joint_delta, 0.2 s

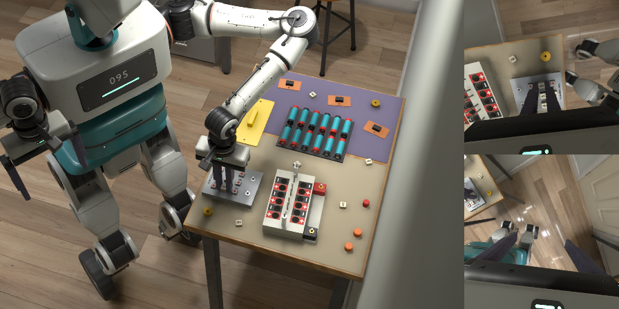R joints 128 63 -83 131 -49 107 -105, 259 -240 293, 0 0 -100, 0 -100 0, 128. L joints 102 38 -114 123 89 -71 27, 359 140 41, 0 0 -100, -82 -57 0, 17. Torso joints 348. Base. Camera 1114 -363 1384, -49 35 -80, 59 80 -2

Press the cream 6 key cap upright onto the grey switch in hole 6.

R500501500501499499500500 L501500501500501499500510 B500500500
